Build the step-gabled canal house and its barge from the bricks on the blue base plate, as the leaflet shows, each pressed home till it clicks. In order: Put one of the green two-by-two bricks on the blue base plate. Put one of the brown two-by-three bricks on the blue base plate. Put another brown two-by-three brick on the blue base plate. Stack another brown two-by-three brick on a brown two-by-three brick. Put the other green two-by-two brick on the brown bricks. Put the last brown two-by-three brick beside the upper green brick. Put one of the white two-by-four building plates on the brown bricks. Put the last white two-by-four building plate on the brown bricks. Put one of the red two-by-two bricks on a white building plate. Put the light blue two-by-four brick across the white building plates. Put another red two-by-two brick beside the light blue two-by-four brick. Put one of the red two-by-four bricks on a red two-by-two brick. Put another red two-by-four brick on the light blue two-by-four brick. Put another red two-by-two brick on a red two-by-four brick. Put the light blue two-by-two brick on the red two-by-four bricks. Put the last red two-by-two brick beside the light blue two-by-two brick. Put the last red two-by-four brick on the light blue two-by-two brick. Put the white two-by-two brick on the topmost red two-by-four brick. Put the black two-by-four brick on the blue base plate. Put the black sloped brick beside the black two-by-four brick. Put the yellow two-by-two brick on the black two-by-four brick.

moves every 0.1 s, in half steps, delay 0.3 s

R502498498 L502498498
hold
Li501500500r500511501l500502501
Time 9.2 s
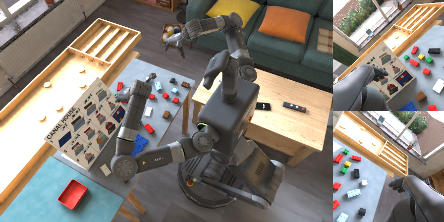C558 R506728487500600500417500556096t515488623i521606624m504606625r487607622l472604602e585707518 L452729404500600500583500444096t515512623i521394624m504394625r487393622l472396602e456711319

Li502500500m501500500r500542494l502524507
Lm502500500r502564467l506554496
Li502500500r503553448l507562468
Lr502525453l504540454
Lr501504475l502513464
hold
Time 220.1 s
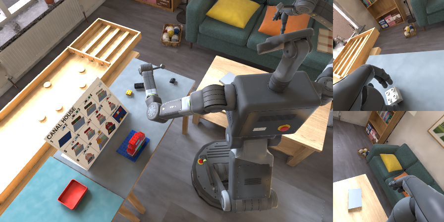C558 R640696498500600500494500600096t515488623i521606624m504606625r487607622l472604602e710682451 L461795498500600500527499404043t515483625i524424626m506424625r490460566l478461560e484745399

hold
Lt500496500i500505500m500503500
L502498498t500490500i500510500m500508500
Lt500493500i500506500m500506500
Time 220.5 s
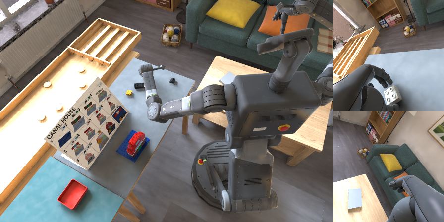C558 R640696498500600500494500600096t515488623i521606624m504606625r487607622l472604602e710682451 L461796498500600500527499404043t515483625i524424626m506424625r490460566l478461560e485746399

Lt500487497i499506498m500506498r500500499l501499499
L502498498t502474492i498513496m500512496r500500497l501500497
Lt504461483i497521493m499518492
L502494498t505461482i497522492m499520492r500500497l501500497
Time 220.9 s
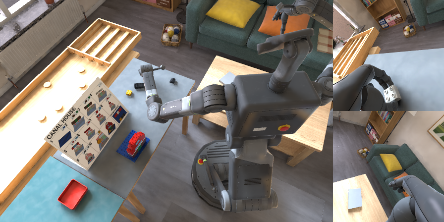C558 R640696498500600500494500600096t515488623i521606624m504606625r487607622l472604602e710682451 L461796498500600500527499404030t515476625i524431626m506430625r490460566l478461560e485746399

L500474498t505460482i497522492r500500497l501500497
L501450492t505461482i498523492m500520492
L499424478500498500500r499500497l500500498
L498406461500494500500t505463483i498522493m500518493r499500497l500500498
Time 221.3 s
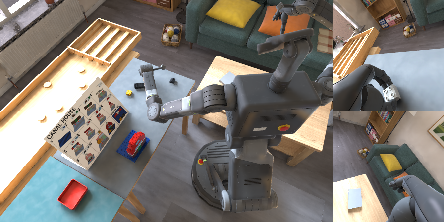C558 R640696498500600500494500600096t515488623i521606624m504606625r487607622l472604602e710682451 L461796498500600499527499404025t515472624i523432625m506432624r491460562l479461556e485746399

L495400437500490500500t504465485i497519494l500500498
L495408412500486500500t504467486i497518494m498516493r500499498l500499498
L495426394500482500500t504469488i497517495m498515494r500499498e482472404
L494440386500480498500t504471489i497516495e500490403
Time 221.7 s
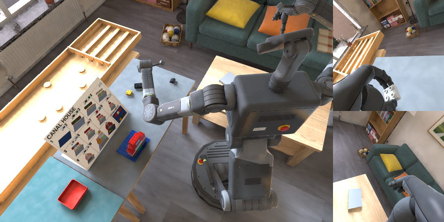C558 R640696498500600500494500600096t515488623i521606624m504606625r487607622l472604602e710682451 L461780492500600500530500405025t515473624i524433625m507432625r490460559l479461554e480741394

L493454380498478498500m499514495r500499499l500499499e518510406
L492462376498476500500t503472490
L492472374498476500500r500498499l500499499
L490480371498476500500i499516495m500513495l500499499
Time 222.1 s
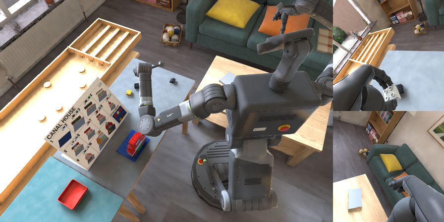C558 R640696498500600500494500600096t515488623i521606624m504606625r487607622l472604602e710682451 L459766471500600501542501409026t515473624i523432626m506432625r490459557l479460552e476736375

L491486369496474499500
L491490369498472500500
L491494369498472500500
L491498369498474500500
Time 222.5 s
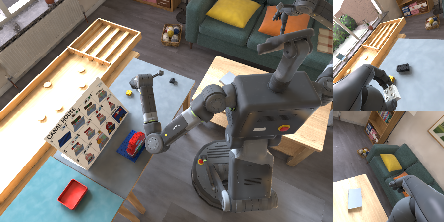C558 R640696498500600500494500600096t515488623i521606624m504606625r487607622l472604602e710682451 L457761445500600501557501418026t515473624i524432625m506432625r490457556l478458551e485742356

L491498369498476500500
L490500371498476500500
L490500371498476500500e580492437
L492500374498476500500
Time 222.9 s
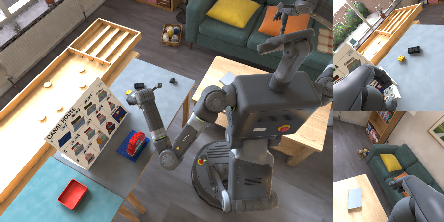C558 R640696497500600500494500600096t515488623i521606624m504606625r487607622l472604602e710682451 L455759418500600501571501430026t515473624i524433625m506432625r490457556l478458551e500746340

L493498380498480500500
L492500390498482500500
L493498412498488500500
L495500435498490500500
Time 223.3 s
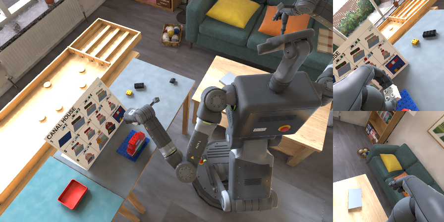C558 R640696497500600500494500600096t515488623i521606624m504606625r487607622l472604602e710682451 L453760392500600501582500443026t515473624i524433625m506432625r490457556l478458551e517746327

L499506465
L499512490
hold
L499502504
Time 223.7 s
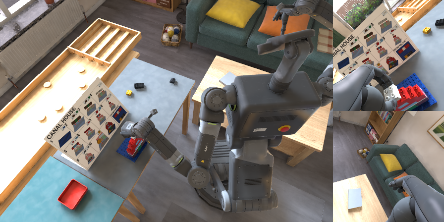C558 R640696497500600500494500600096t515488623i521606624m504606625r487607622l472604602e710682451 L452760375500600500586500450026t515473624i524433625m506432625r490457556l478458551e528744321

hold
hold
hold
hold
hold
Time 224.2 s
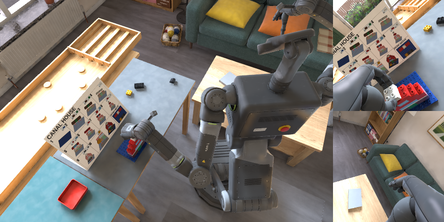C558 R640696497500600500494500600096t515488623i521606624m504606625r487607622l472604602e710682451 L452761374500600500587500450026t515473624i524433625m506432625r490457556l478458551e530744321

L499500504
hold
hold
L502498502
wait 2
L502502502500498500500
L502504502
L500504502
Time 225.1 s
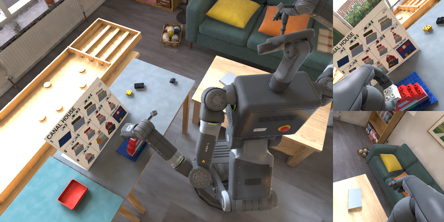C558 R640696497500600500494500600096t515488623i521606624m504606625r487607622l472604602e710682451 L452761374500600500587500450026t515473624i524433625m506432625r490457556l478458551e530744321

L500504502
L500506502
L502506502
hold
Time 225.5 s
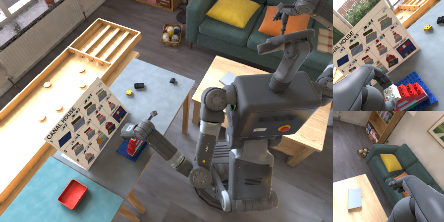C558 R640696497500600500494500600096t515488623i521606624m504606625r487607622l472604602e710682451 L452762374500600500587500451026t515473624i524433625m506432625r490457556l478458551e530745321

hold
L500496502
L500492500
L500492500
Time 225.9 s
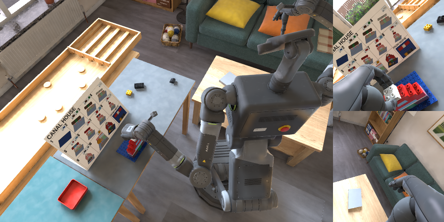C558 R640696497500600500494500600096t515488623i521606624m504606625r487607622l472604602e710682451 L452763375500600500587500451026t515473624i524433625m506432625r490457556l478458551e531745321

L500494500500498500500
L500498502
L500502502500500500500
L502506502
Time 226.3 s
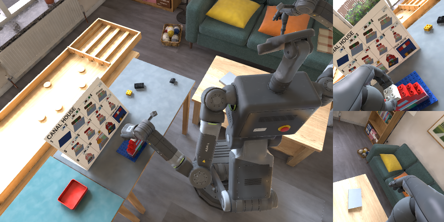C558 R640696497500600500494500600096t515488623i521606624m504606625r487607622l472604602e710682451 L452763374500600500587500451026t515473624i524433625m506432625r490457556l478458551e530745321

L502506502
L500504502
hold
hold
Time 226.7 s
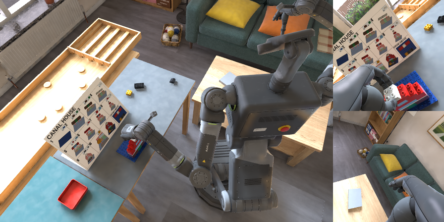C558 R640696497500600500494500600096t515488623i521606624m504606625r487607622l472604602e710682451 L452763374500600500587500451026t515473624i524433625m506432625r490457556l478458551e531745321

hold
L502506502
L502512502
L502518502
L502522502t503470489i498516495m499514495
L502518502
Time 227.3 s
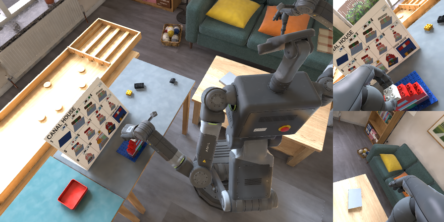C558 R640696497500600500494500600096t515488623i521606624m504606625r487607622l472604602e710682451 L452764374500600500587500451026t515473624i524433625m506432625r490457556l478458551e531745321

Lt503469488i498517495
L500510502t504468487m500515494
L500504502t504467487
L502504502
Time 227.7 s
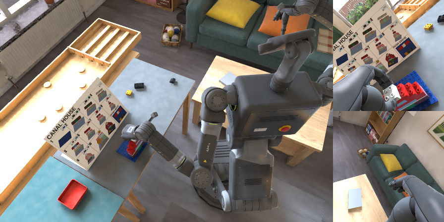C558 R641696497499600500494500600096t515488623i521606624m504606625r487607622l472604602e710682451 L452765374499600500587501451025t515473624i524433625m505432625r490457556l478458551e532746322

L502504502
Lt504468487
hold
Lt502476492i498512496m500511496
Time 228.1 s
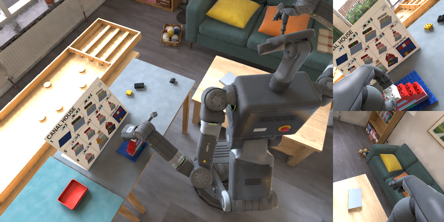C558 R640696497500600500494500600096t515488623i521606624m504606625r487607622l472604602e710682451 L452764374500600500587500451026t515473624i524433625m507432625r490457556l478458551e531746322

L502502502t501492498i499504499m500504499
L502500502t500501500i500499500m500499500
Lt500501500i500499500
L501498504t500501500i500498500m500498500
L501486518500498500500t500502500i500498500m500498500
L498472540500496500500t500506500i500495500m500494500r500501501l500501501
L496468572500492500500t500512500i500490500m500489500r500501502
L494474598500488500500t501518499i500486500m500485500r500502506l500501504
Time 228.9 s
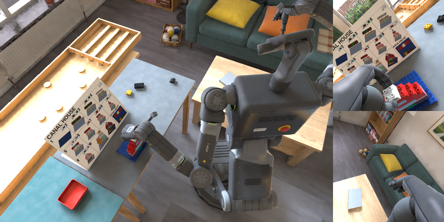C558 R640696497500600500494500600096t515488623i521606624m504606625r487607622l472604602e710682451 L452764375500600500587500451031t515476624i524430625m506430625r490457556l478458551e531746322

L493482618500484500500t500517500i500483500m500483500r500501504l501503505
L492486626500482500500t500512500m500487500r500503504l501501506
L493490628500480500500m500494500r500502503
L493492628500478500500i499497500r500501503l500499503
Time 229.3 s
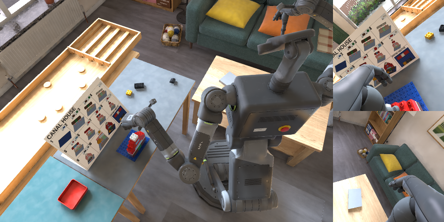C558 R640696497500600500494500600096t515488623i521606624m504606625r487607622l472604602e710682451 L451759390500600500590500457057t515490624i524419626m506417625r490459560l478460553e520746326

L493494630500478500500r500500502l500500502
L493496630500478500500
L495498631500478500500r500499502
L495502631500478500500
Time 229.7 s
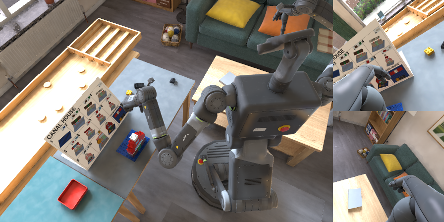C558 R640696497500600500494500600096t515488623i521606624m504606625r487607622l472604602e710682451 L449757417500600500596500471075t515498624i524408626m506408625r490461564l478460558e499748343

L495508631500478500500
L496514627500478500500
L496524625502480500500
L497536621502482500500
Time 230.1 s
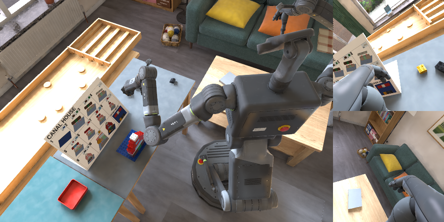C558 R640696498500600500494500600096t515488623i521606624m504606625r487607622l472604602e710682451 L448758444501600500599499487076t515499624i523408626m506408625r490460566l478461559e483743366

L497554615502486500500
L499570605502488500500
L502586583502492500500
L504594559502494500500
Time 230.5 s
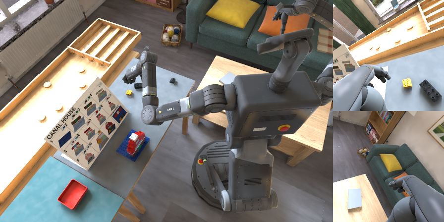C558 R640696498500600500494500600096t515488623i521606624m504606625r487607622l472604602e710682451 L446764469500600499600500502076t515499624i523408626m506408625r490460566l478461559e478739391

L505584533
L506566515e517514509
L506538503
hold
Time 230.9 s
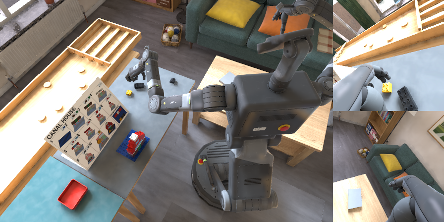C558 R640696498500600500494500600096t515488623i521606624m504606625r487607622l472604602e710682451 L445779483500600499600500508076t515499624i523408626m506408625r490460566l478461559e486743409

hold
hold
L504500499
hold
